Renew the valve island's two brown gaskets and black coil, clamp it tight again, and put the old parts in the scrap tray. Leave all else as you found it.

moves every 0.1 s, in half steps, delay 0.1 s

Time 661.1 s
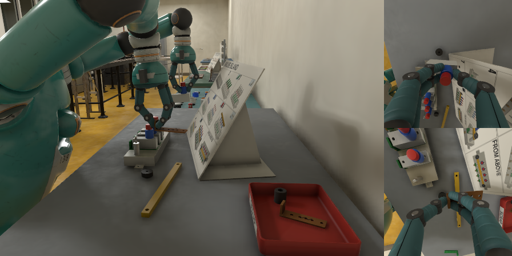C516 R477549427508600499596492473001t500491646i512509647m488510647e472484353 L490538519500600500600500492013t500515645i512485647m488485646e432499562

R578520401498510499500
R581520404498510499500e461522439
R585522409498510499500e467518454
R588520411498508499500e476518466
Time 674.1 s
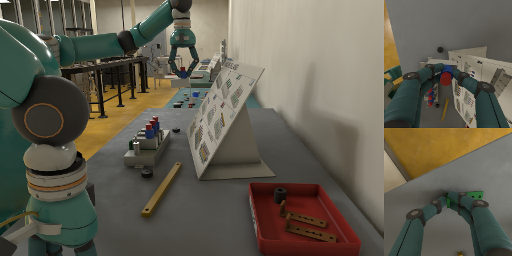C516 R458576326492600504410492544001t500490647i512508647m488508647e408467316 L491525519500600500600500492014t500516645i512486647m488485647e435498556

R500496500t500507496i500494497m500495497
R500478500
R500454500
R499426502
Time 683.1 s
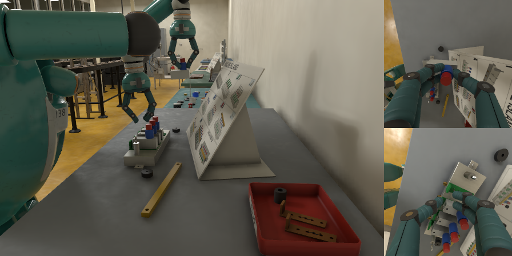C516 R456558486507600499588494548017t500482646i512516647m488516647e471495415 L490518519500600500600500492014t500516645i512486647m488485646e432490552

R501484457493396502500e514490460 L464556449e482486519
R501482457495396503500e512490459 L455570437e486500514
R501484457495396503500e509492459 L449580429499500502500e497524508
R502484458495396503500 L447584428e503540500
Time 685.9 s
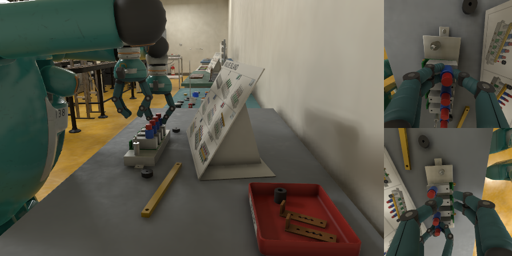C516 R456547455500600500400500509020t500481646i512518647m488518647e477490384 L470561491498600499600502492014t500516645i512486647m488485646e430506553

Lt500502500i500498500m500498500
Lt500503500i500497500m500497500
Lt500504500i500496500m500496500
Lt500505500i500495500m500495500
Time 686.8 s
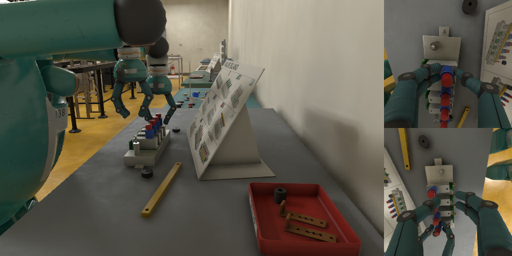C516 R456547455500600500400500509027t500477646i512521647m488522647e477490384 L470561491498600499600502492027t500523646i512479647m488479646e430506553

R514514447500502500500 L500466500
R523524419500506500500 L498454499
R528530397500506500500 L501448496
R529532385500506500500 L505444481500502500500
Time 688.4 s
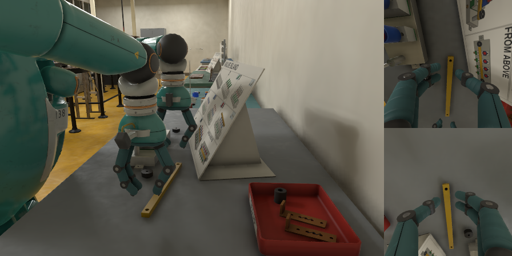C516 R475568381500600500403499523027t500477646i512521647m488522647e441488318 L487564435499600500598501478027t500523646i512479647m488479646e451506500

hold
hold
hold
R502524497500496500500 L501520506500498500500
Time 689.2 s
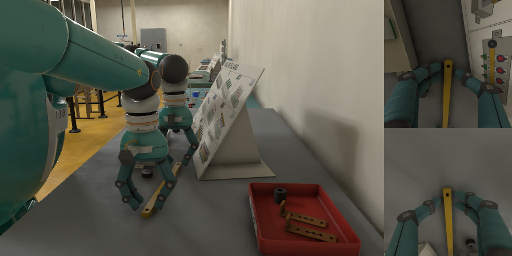C516 R475576380499600500402499521027t500477646i512521647m488522647e442491318 L488575435500600500598500479027t500523646i512479647m488479646e450512499

R500508500 L500508500
hold
hold
Rt500505500i500496500m500496500 Lt500496500i500504500m500503500
Rt500506500i500495500m500495500 Lt500495500i500505500m500504500
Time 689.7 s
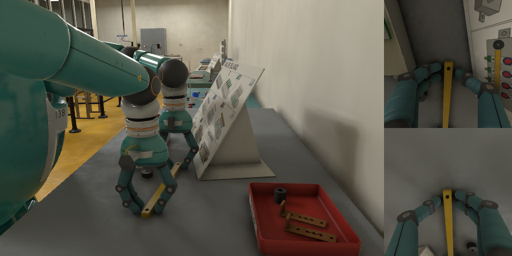C516 R475577380500600500402500521027t500477646i512521647m488522647e443493318 L488577435500600500598500479027t500522646i512479646m488479646e449513498

Rm500495500 Lt500495500
Rt500506500i500495500m500495500 Lt500495500i500505500m500504500
Rt500506500i500495500m500495500 Lt500495500i500505500m500504500
Rt500506500i500495500m500495500 Lt500495500m500504500
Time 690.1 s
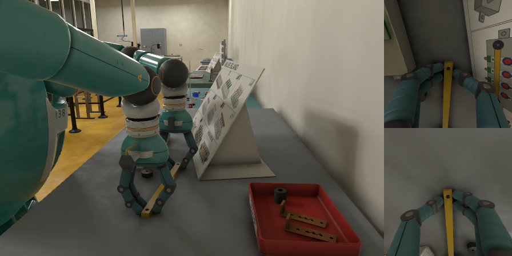C516 R475577380500600500402500521015t500483646i512516647m488516647e443493318 L488577435500600500598500479016t500517646i512484646m488483646e449513498

Rt500501500i500499500m500499500 Lt500499500i500500501m500504500
Rt500507497i500495498m500495498 Li500499500m500501501
Rt500514494i500490496m500490496 Lt500492497i500505498m500504499
Rt500519491i500487494m500487494 Lt500486494i500510496m500508496
R498500499t500517492 L500500500t500481491i500514494m500513494
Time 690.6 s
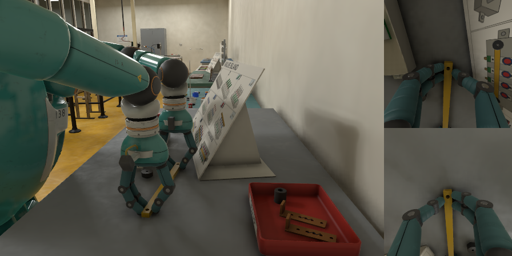C516 R475577380500600500402500521011t500486646i512514646m488514647e443493318 L488577435500600500598500479013t500515646i512485647m488485647e449513499

R498490499t500517492i500487495m500487495 L500490500t500483492
R499476502 L500476503i500514495
R502462514500498500500 L500460516500498500500e504472518
R502452532 L500452533
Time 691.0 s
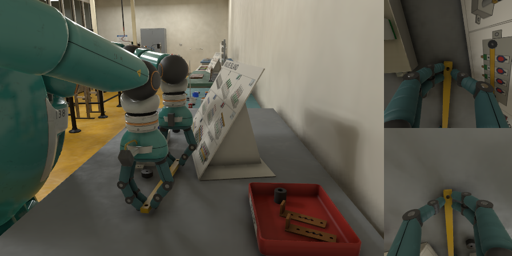C516 R475575380500600500402500521011t500486645i512514646m488514646e442492318 L488574435500600500598500479011t500514645i512486646m488486646e450512499

R507448559500498500500e536492528 L501448560500496500500
R508448580500496500500 L500450581
R507448592 L500450594500496500500
R504452595500498500500 L497454597
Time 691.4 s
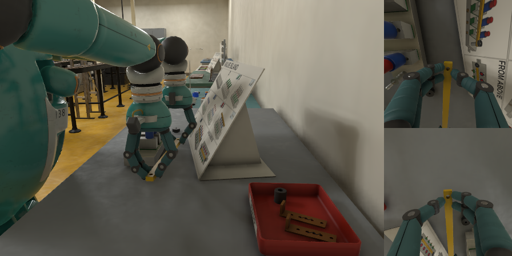C516 R476564392500600500402500519011t500486645i512514646m488514646e449490324 L488563447501600500598499481011t500514645i512486646m488486646e450506511

R497454594500496500500 L491454595500496503500
R489454591 L484454592500496503500
R481452589502496501500 L472452590500496500500
R472452587502496501500e543484577 L463454588e461472582
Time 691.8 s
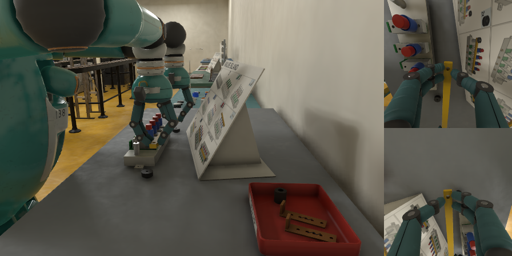C516 R476553414500600500401500516011t500486645i512514646m488514646e463491339 L485552470500600500599499484011t500514645i512486646m488486646e445501530

R462454584e538478578 L456454585502496501500e455470579
R454458581500496500500 L447456580e451474576
R448468579 L441470578499496502500e442482577
R449486574502496501500 L441488575499496502500
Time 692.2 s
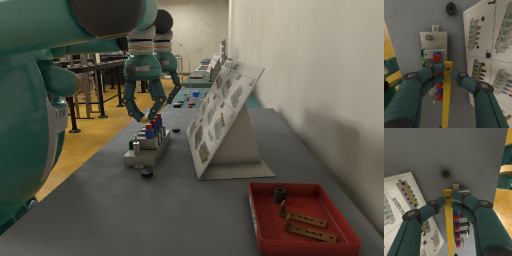C516 R467543433500600500401500513011t500486645i512514646m488514646e471487356 L475542488501600500599499487011t500514645i512486646m488486646e436495548

R459522562502494501500 L449520562502494501500
R473554545500494500500 L461550543502494501500
R487562523500496500500 L477562523
R497552510502498501500 L490554510499498502500
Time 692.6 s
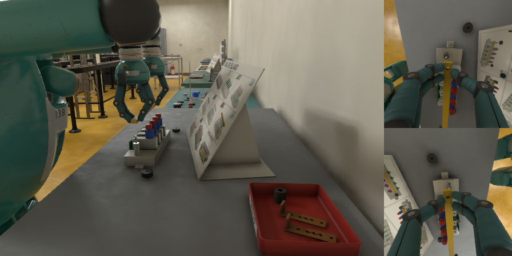C516 R460549445500600500400500510011t500486645i512514646m488514646e476490371 L464548500501600500600499491011t500514645i512486646m488486646e424497561

R500532503 L496532502
hold
hold
hold
R500506500 L501506498
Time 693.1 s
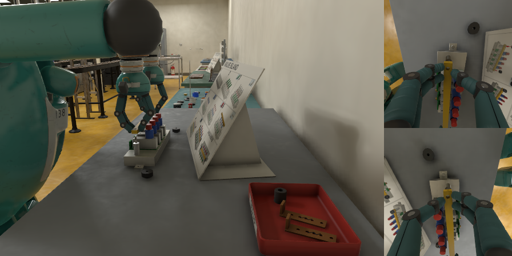C516 R459555445500600500400500509011t500486645i512514646m488514647e476495372 L463554501500600500600500492011t500514645i512486646m488486646e422500562

R500514500 L503512500
R500518500 L503518500
R500518500 L501518498
R500520500 L500518500
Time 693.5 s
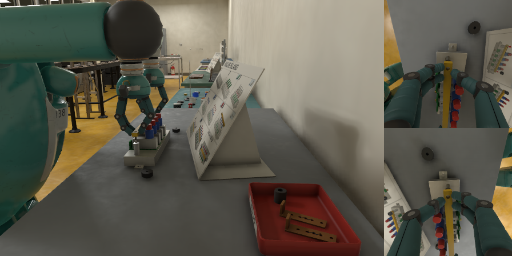C516 R459557445500600501400500509011t500486645i512514646m488514647e476496372 L464556501500600500600500491011t500514645i512486646m488486646e422502562

R500518500 L500518500
R500516500 L500518500
R500514500 L500514500
R500510500 L500508500
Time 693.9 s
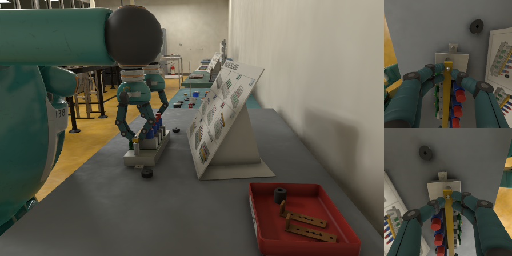C516 R459561445500600500400500509011t500486645i512514646m488514647e476499372 L464560501500600500600500491011t500514645i512486646m488486646e422504562

hold
Lt500485493
hold
Rt500512495i500490496m500489496 Lt500488495i500511496m500510496
Rt500504499i500496499m500496499 Lt500496499i500504499m500503499
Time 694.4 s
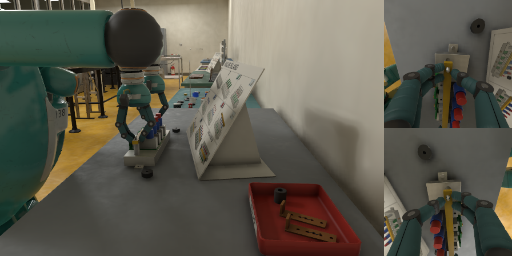C516 R459562445500600501400500509011t500486645i512514646m488514646e476499372 L464562501500600500600500491011t500514645i512486646m488486646e422504562

Rt500499500i500501500m500501500 Lt500501500i500499500m500499500
Rt500498500i500502500m500502500 Lt500502500i500498500m500498500
Rt500497500i500504500m500504500 L500502500t500503500i500496500m500497500
Rt500496500i500504500m500504500 Lt500504500i500496500m500496500
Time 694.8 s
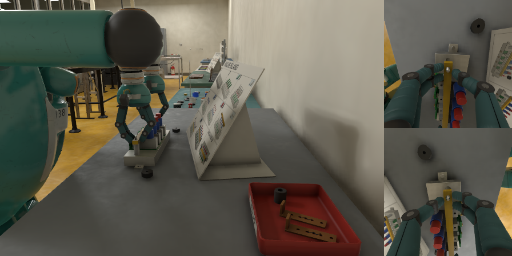C516 R459563445500600501400500509015t500484646i512516646m488516647e476499372 L464562501500600500600500491015t500516646i512484647m488484646e422504562

Rt500494500i500506500m500505500 Lt500506500i500495500m500494500
R499500502i500504500m500504500 Lm500496500
hold
hold
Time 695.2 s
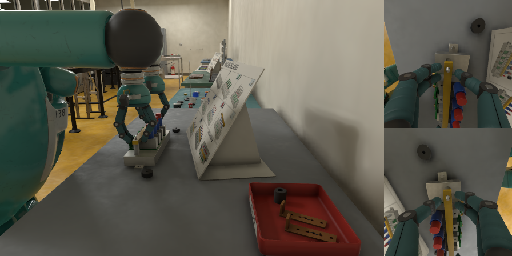C516 R459563445500600501400500509026t500478646i512521646m488521647e476499373 L464562501500600500600500491026t500522646i512480647m488479646e422504562

R500496500 L500494500500498500500
R500472500500498500500 L500472500500494500500
R501450498500492500500 L500452500500488500500
R503452492500474500500 L500456500500466500500
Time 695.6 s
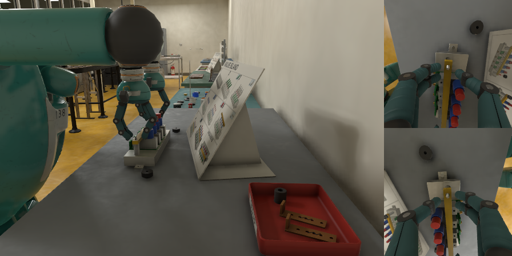C516 R459560445500600501400500509027t500478646i512521647m488521647e476498373 L464559501500600500600500493027t500522646i512479647m488479646e422503562

R506472482498452499500 L502472501500440500500
R516496464498426499500 L507484508500418500500
R522516446500408500500e486502440 L511490511499404502500e499488502
R528532433500400500500e481508427 L514496514499398502500
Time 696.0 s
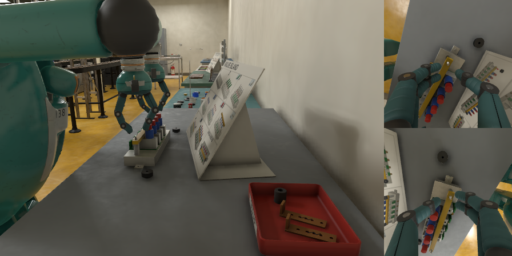C516 R462554440500600500406500466027t500478646i512521647m488521647e475494368 L465552502501600500591499542027t500522646i512479647m488479646e422500562

R530540429500398497500e477512426 L515498517500396500500
R528546435500400497500e475516435 L515502520499396502500
R524546447498406499500e478514447 L517502521499396502500
R516544464498424499500e485514468 L518506522499396502500
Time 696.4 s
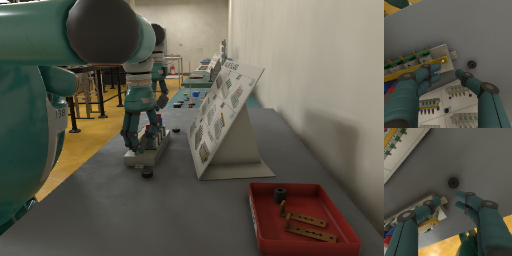C516 R467563425500600500454500411027t500478646i512521647m488521647e470497353 L468551506500600500535500594027t500522646i512479647m488479646e421499563

R508534481500446500500 L518508522500398500500
R503518492500470500500 L520506523500398500500
L520508520500396500500
L520508520500396500500
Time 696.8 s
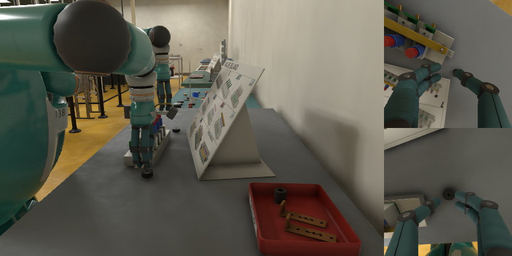C516 R469569421500600500487500401027t500478646i512521647m488521647e468499348 L472553511500600500459500591027t500522646i512479647m488479646e420499564

L518510522500396500500
L517510521499396502500e499500502
L516512518499398502500
L516512518500396500500
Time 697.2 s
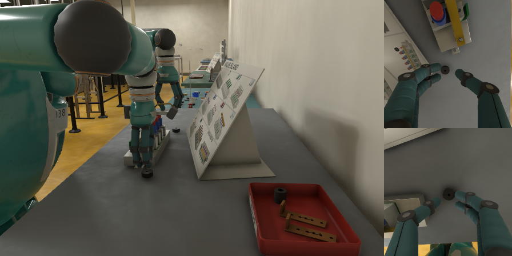C516 R469569422500600500487500401027t500478646i512521647m488521647e468499348 L476555515500600500407500536027t500522646i512479647m488479646e420500564

L515514517500396500500
L513514516500398500500
L513516513500398500500
L511520511500396500500e500506500
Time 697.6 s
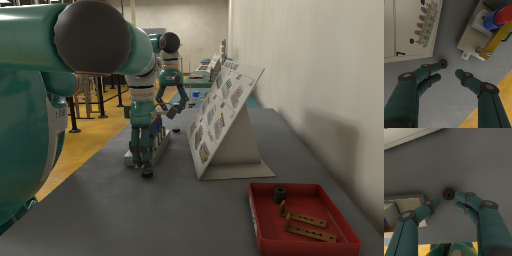C516 R469569422500600500487500401027t500478646i512521647m488521647e468499348 L479558519500600500408500461027t500522646i512479647m488479646e420502563

L510522510500396500500e499506502
L508520509500398500500e497510500
L505522507500396500500e498514499
L505524507500398500500e498514499
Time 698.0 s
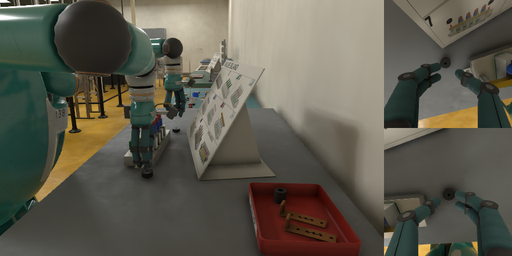C516 R469569422500600500487500401027t500478646i512521647m488521647e468499348 L481563521500600500462500407027t500522646i512479647m488479646e421504563

L503526505500406500500
L502520501500426500500
L500514500498446499500
L500508500500470500500
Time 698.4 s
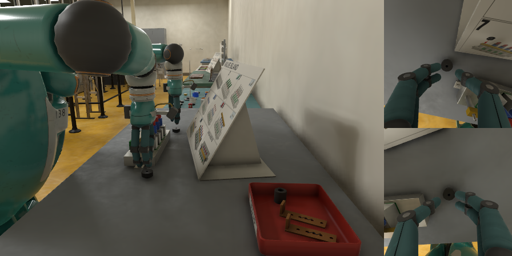C516 R469569422500600500487500401027t500478646i512521647m488521647e468499348 L482568521500600500524500403027t500522646i512479647m488479646e420507563

hold
hold
hold
R500518500 L500518500
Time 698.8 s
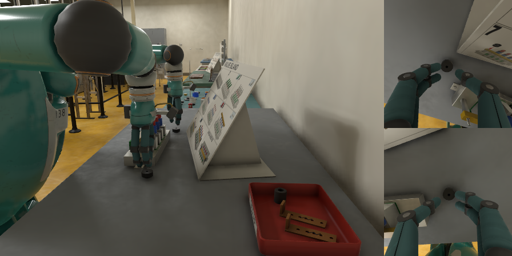C516 R469569422500600500487500401027t500478646i512521647m488521647e468499348 L482568521500600500532500405027t500522646i512479647m488479646e420508563

R498536499 L500536500
R500540500 L500540500
R502530501 L500530500500500497500
R500518500 L499518502
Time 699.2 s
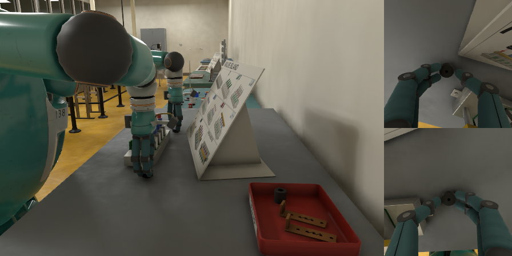C516 R469576421500600500487500401027t500478646i512521647m488521647e468503348 L482575521500600500532500405027t500522646i512479647m488479646e420511562

hold
hold
hold
Rt500505500i500496500m500496500 Lt500496500i500504500m500503500
Ri500495500m500495500 Lt500495500i500505500m500504500
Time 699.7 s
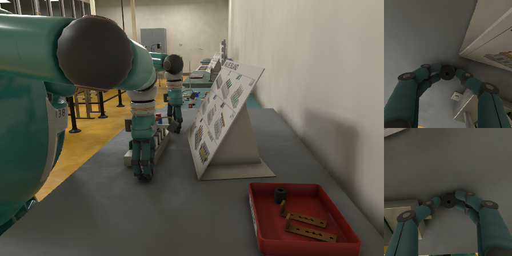C516 R469577421500600500487500401027t500478646i512521647m488521647e468504348 L482576522501600500532500405027t500522646i512479647m488479646e420512562

Rt500505500m500495500 Lt500495500i500505500m500504500
Rt500502500i500499500m500498500 Lt500498499i500501499m500501500
Rt500508497i500496498m500494498 Lt500493497i500506498m500504499
Rt500514494i500491496m500490496 Lt500486495i500510496m500509497
R500496500t500518492i500488495m500486494 L500498500t500483493i500513495m500512495
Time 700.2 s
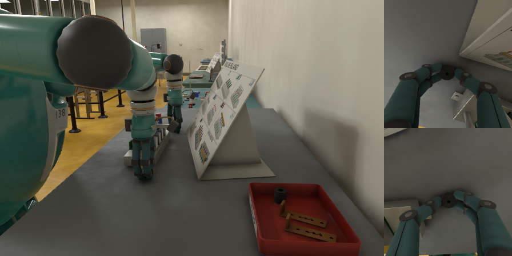C516 R469577421500600500487500401022t500480646i512519647m488520647e468504348 L482576522500600500532500405023t500520646i512481647m488481647e420512562

R500468500500498500500m500487495 L500478500i500513495
R498436506500496500500i500488496m500486495 L498456496i500514495m500512496
R486412530500492500500t500516494 L488444486500502500500t500487495i500512496m500510497
R473404557500488500500 L472442471t500489496i500510497m500508498e501468506
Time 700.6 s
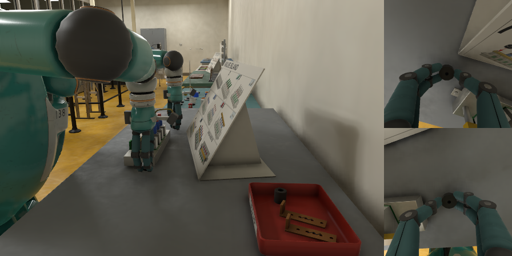C516 R469570422500600500488500401019t500482645i512518646m488519647e468500348 L482572521501600500532500405020t500519645i512481646m488482646e420510563

R462414580500486500500 L456436455500504500500e501464506
R459438585500486500500 L445430444499504502500i500511497m500509497
R467472568500488500500 L445436441499504502500
R480500545500492500500 L449448445500504503500t500487495i500513496m500510497
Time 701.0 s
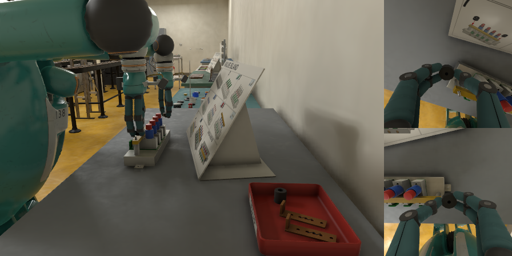C516 R462553437500600500498500400019t500482645i512518646m488519647e474492364 L473558512501600500529500404021t500519645i512481647m488481646e420503564

R491508521 L462476457t500485494i500514495m500512496
R498504506 L477498474500502500500
L489506489t500487495i500512496m500510497
Lt500489496i500511496m500508497
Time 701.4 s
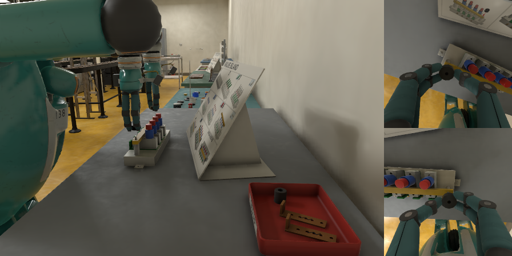C516 R459553443500600500501500400019t500482645i512518646m488519647e476493371 L465551503500600501527500404020t500519645i512481647m488482646e421501563

hold
hold
R502514501 L500516497
R503526502 L500528497
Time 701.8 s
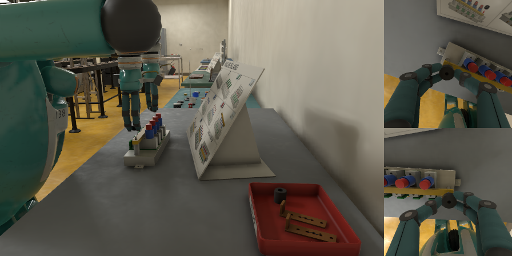C516 R459553443500600500501500400019t500482645i512518646m488519647e476493371 L464552503500600500527500404021t500519645i512481647m488482646e421501563

R502524501e500508503 L501526498
R502514501 L500516500
R500512500 L500514500
R500512500 L500514500
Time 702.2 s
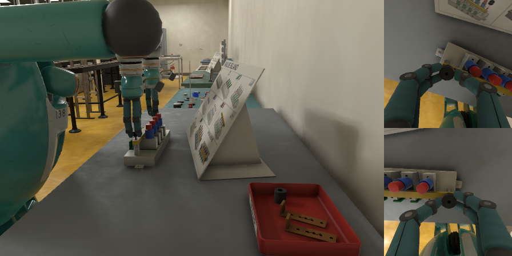C516 R459557444500600500501500400019t500482645i512518646m488519647e476495371 L464556502500600500527500404021t500519645i512481647m488482646e421504563

R500512500
hold
Lt500487495i500512496m500510497
Lt500485495i500513496m500511497
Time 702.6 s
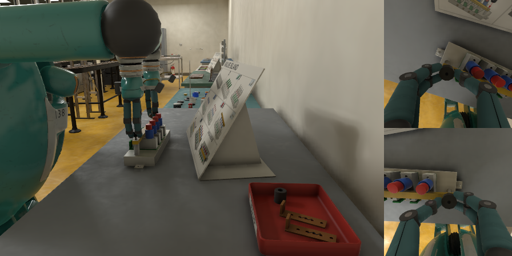C516 R460558444501600500501500400019t500482645i512518646m488518646e476495371 L464558503500600500527500404021t500519645i512481646m488482646e421504563

R498508499 Lt500484494i500514495m500512496
R497502500
R496496499 Lt500485494
R496500499
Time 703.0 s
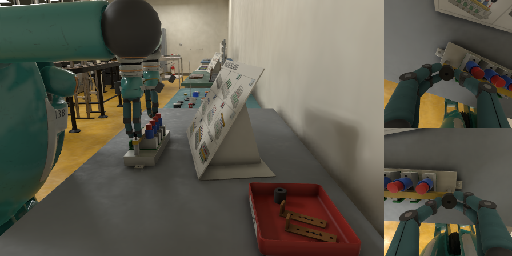C516 R459557444501600500501500400019t500482645i512518646m488518646e476495371 L464558503500600500527500404020t500519645i512481646m488482646e421505563

R500504500
R500510500
R500510500
R500506500
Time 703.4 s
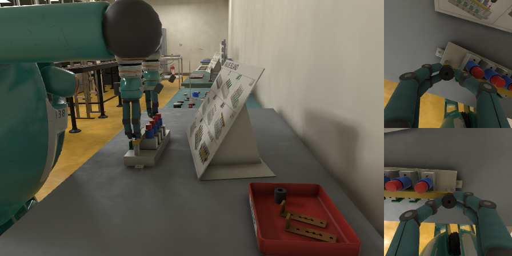C516 R459558444500600500501500400019t500482645i512518646m488518646e476496371 L464558503500600500527500404020t500519645i512481646m488482646e421505563

hold
hold
R503502500500546503500 L500504500500546500500
R503502500500592503500 L500504500500594500500
R503502500500610500500 L500502500500612500500
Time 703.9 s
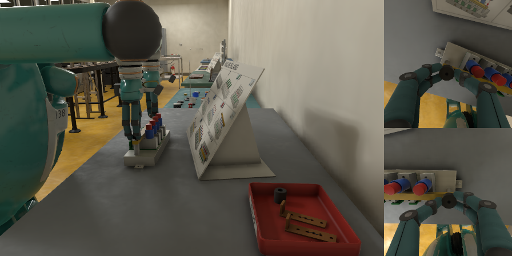C516 R459559444500600500488500401019t500482645i512518646m488518646e476496371 L464558503500600500515500401020t500519645i512481646m488482646e421504563

R503502500500612500500 L500502500500612500500
R501502498500612503500e498498499 L500502500500614500500e498492503
R501502498500612503500 L500502500500614500500
R501502498500612500500 L502504501500614500500
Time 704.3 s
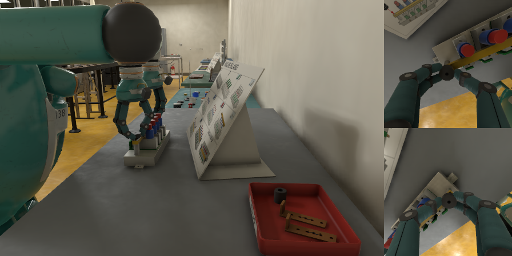C516 R459559443500600500419500442019t500482645i512518646m488518646e476497371 L464558503500600500436500423020t500519645i512481646m488482646e421504563

R501502498500612500500 L502504501500614500500
R501502498500612500500 L502502501501614498500
R501502498500612503500 L502502501501612498500
R501502498500612503500 L502502501500612500500
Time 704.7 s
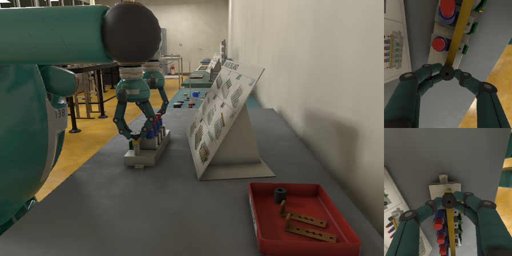C516 R459559443500600500401500511019t500482645i512518646m488518646e476497370 L464558503500600500401500485020t500519645i512481646m488482646e420503563

R500502500500612500500e500498500 L502504501500612500500e499492502
R500502500500612500500 L504504501500614500500
R500502500502612501500 L504502501500614500500
R500502500502612501500 L503502500500612500500
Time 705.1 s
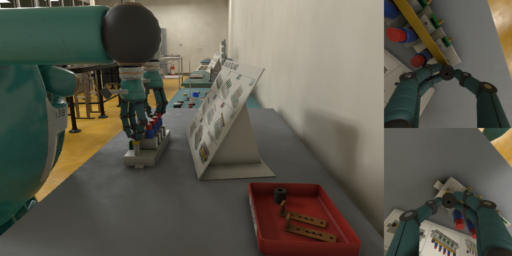C516 R459559443500600500451500587019t500482645i512518646m488518646e476498370 L464558503500600500430500572020t500519645i512482646m488483646e420502563

R500502500502614501500 L503502500500614497500
R500502500502612501500 L503502500500614497500
R500502500499612502500e500498503 L504502498501614498500
R500502500499612502500 L504504498501614498500
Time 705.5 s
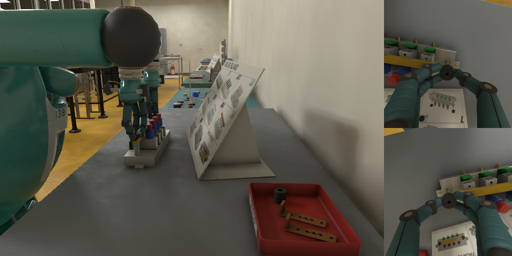C516 R459559443500600501532499595019t500482645i512518646m488518646e476499370 L464558504500600500506500600020t500519645i512481646m488483646e420502564

R502502501500612500500 L504502498500614500500
R502502501502612501500 L502502497500614500500e504494498
R502502501502612501500 L502504497501612498500
R502502501500612500500 L502502497501612498500
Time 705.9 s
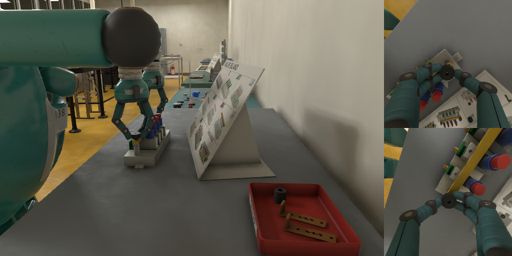C516 R459559443500600500592500540019t500482645i512518646m488518646e476499370 L464558503500600500579500562020t500519645i512481646m488483646e421501563

R502502501500612500500 L502502497500614500500
R502502501500612500500e499500502 L501502498500614500500
R502502501500606500500 L501502498501606498500
R502502501500566500500 L501504498501566498500
